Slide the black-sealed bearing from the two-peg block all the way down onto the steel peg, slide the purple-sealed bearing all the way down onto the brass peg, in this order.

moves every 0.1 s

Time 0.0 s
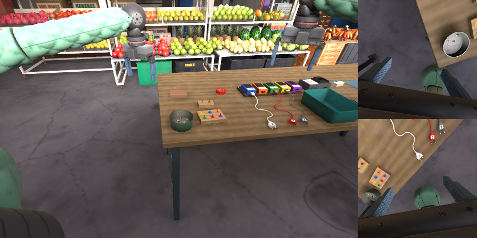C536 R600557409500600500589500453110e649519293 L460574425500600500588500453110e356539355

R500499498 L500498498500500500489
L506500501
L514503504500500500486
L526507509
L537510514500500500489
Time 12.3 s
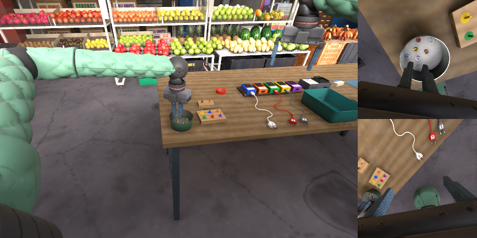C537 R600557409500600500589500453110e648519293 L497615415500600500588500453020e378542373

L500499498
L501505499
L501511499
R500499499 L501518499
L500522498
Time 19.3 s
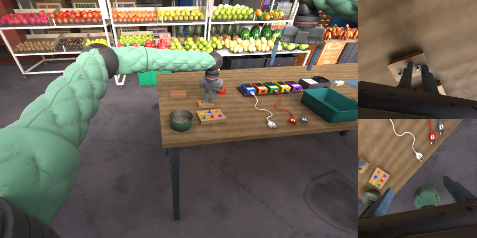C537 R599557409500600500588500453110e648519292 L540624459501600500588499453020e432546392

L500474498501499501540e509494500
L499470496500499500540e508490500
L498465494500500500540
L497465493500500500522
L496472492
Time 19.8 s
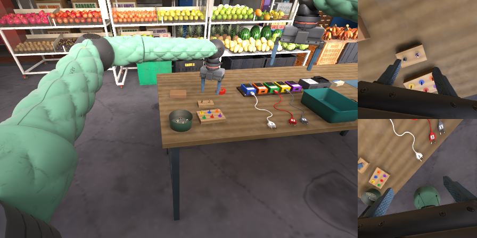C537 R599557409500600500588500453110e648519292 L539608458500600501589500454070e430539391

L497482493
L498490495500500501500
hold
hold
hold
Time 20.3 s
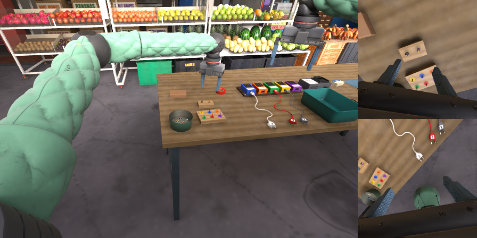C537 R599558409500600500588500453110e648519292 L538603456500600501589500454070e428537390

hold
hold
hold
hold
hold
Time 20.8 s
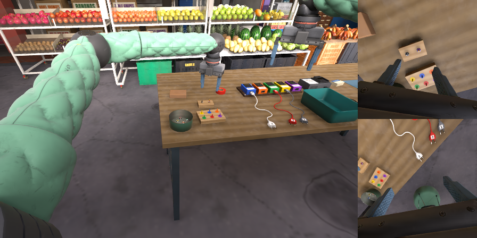C537 R599557409500600500589500453110e648519292 L538603456500600501589500454070e428537390

hold
hold
hold
hold
hold
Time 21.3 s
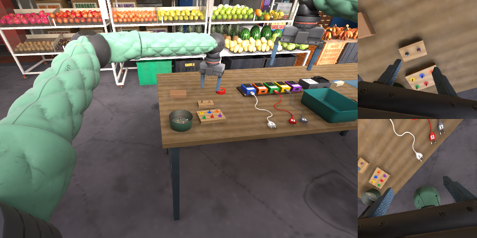C537 R599557409500600500588500453110e648519292 L538603456500600501589500454070e428537390

done
